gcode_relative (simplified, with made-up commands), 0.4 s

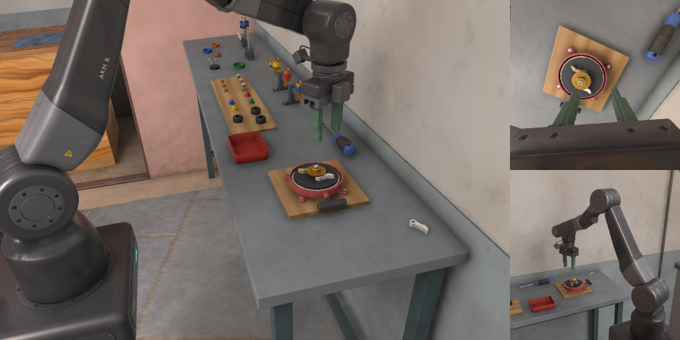R 609 152 138, 0 -1 -100, 88 47 -1, 50. Base. Camera 309 -584 542, 15 83 -53, 97 -22 -6

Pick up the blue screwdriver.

G91 G1 X48.8 Y90.3 Z-26.8 A0.0 B0.0 C-15.2 S49.7
